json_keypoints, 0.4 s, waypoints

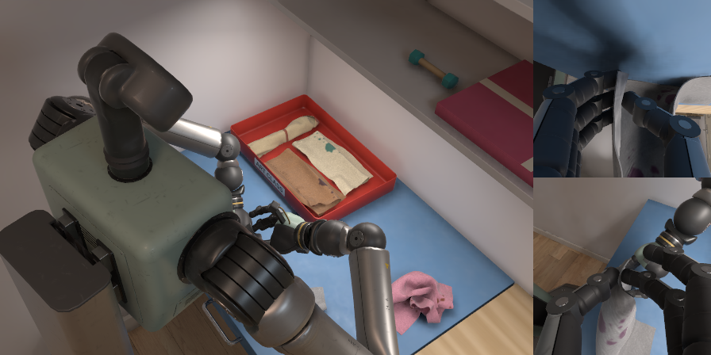R 335 14 245, -15 85 -50, 96 25 14, 0, tips 0 -11 145, 23 30 147, 0 5 143, -23 30 147. L 346 77 37, -45 -61 -65, 81 -59 -1, 0, tips 0 8 141, 23 -8 144, 0 -9 145, -23 -9 144. Base. Camera -284 -606 1349, 50 47 -73, 69 -73 1
{"right": {"points": [353.0, -88.2, 305.1, 325.9, 11.4, 243.1, 345.1, 16.4, 246.0], "thumb": [0.0, -11.3, 145.5], "index": [23.0, 29.6, 146.9], "middle": [0.0, 5.3, 143.2], "ring": [-23.0, 29.7, 147.0]}, "left": {"points": [399.9, 150.4, 115.3, 353.6, 71.2, 37.4, 337.4, 83.0, 37.5], "thumb": [0.0, 7.7, 141.2], "index": [23.0, -7.7, 144.4], "middle": [0.0, -9.1, 144.7], "ring": [-23.0, -8.5, 144.3]}, "base": [0.0, 0.0, 0.000]}

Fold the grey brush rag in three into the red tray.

{"right": {"points": [352.8, -88.2, 305.1, 325.7, 11.5, 243.2, 344.8, 16.5, 246.1], "thumb": [0.0, -7.4, 143.7], "middle": [0.0, -2.3, 139.5], "ring": [-23.0, 30.5, 147.6]}, "left": {"points": [403.7, 148.4, 115.2, 357.4, 69.1, 37.2, 341.2, 80.9, 37.4], "thumb": [0.0, 7.5, 142.2], "index": [23.0, -6.7, 145.1], "middle": [0.0, -7.9, 145.1], "ring": [-23.0, -8.5, 144.9]}}
